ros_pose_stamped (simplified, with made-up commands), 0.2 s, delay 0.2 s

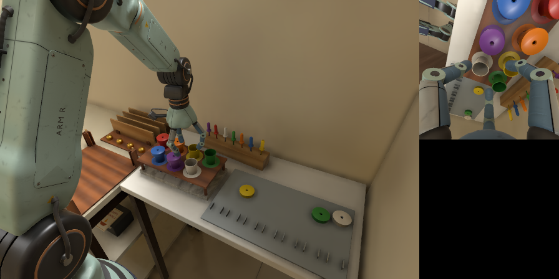R 412 141 164, -2 -3 -100, 99 11 -2, 67, tips 0 -42 146, 35 20 146, -36 21 146. Base. Camera 11 -340 644, 59 55 -60, 65 -76 -5
pose: {position: {x: 0.4117, y: 0.1406, z: 0.1640}, orientation: {x: 0.668, y: 0.744, z: -0.017, w: 0.003}}
gripper: {position: 0.0670}
thumb: {thumb_x: 0.0000, thumb_y: -0.0419, thumb_z: 0.1461}
index: {index_x: 0.0354, index_y: 0.0201, index_z: 0.1460}
middle: {middle_x: -0.0364, middle_y: 0.0207, middle_z: 0.1462}
base: {forward: 0.0000, left: 0.0000, turn_left: 0.000}

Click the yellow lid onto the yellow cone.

pose: {position: {x: 0.4462, y: 0.0502, z: 0.1472}, orientation: {x: 0.668, y: 0.744, z: -0.013, w: 0.001}}
thumb: {thumb_x: 0.0000, thumb_y: -0.0421, thumb_z: 0.1461}
index: {index_x: 0.0360, index_y: 0.0209, index_z: 0.1469}
middle: {middle_x: -0.0362, middle_y: 0.0207, middle_z: 0.1462}
base: {forward: 0.0000, left: -0.0001, turn_left: 0.000}
